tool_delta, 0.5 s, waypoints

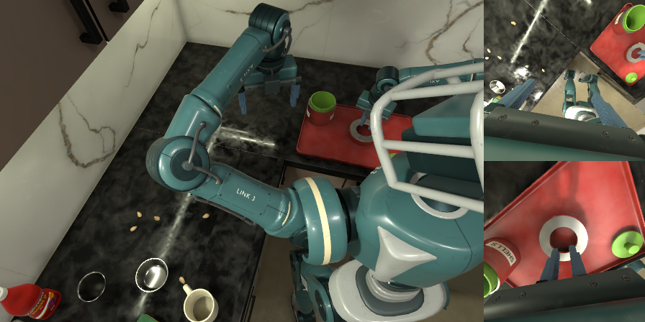R 391 851 684, 0 100 1, 80 1 -60, 20. L 28 532 501, 0 100 0, 99 0 14, 110. Base. Camera 927, -6 84 54, 100 7 0

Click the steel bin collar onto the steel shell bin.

R507500549500500500500 L500500500
